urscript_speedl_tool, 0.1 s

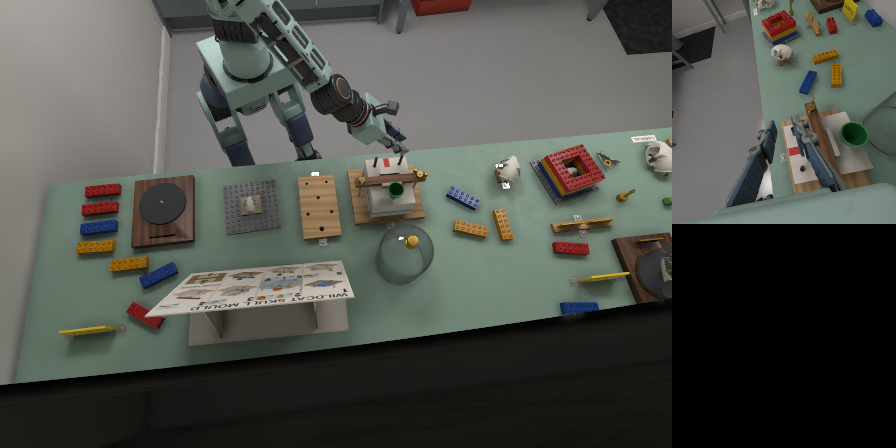R 195 836 561, 67 74 9, 12 0 -99, 28. Base. Camera 1028, 3 93 36, 100 -3 0

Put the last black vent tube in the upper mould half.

speedl(in_tool([0.030, -0.068, -0.129, 0.00, 0.00, 0.00]), a=5)
rq_move(203)
set_base([0.000, 0.000, 0.00])
